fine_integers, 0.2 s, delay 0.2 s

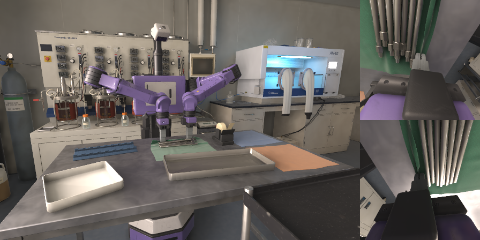R 365 -41 14, 0 0 -100, 100 0 0, 2. L 368 108 14, 0 -1 -100, -100 0 0, 2. Base. Camera 1364 -243 330, -94 28 -20, 29 96 0
36547,-4138,1422,-22190,-22164,-24,238,36758,10844,1415,22210,-22130,18,201,0,0,0

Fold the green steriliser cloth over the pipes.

37047,-4193,3454,-22268,-22241,30,306,37209,10903,3507,22161,-22277,-48,325,-10,1,1
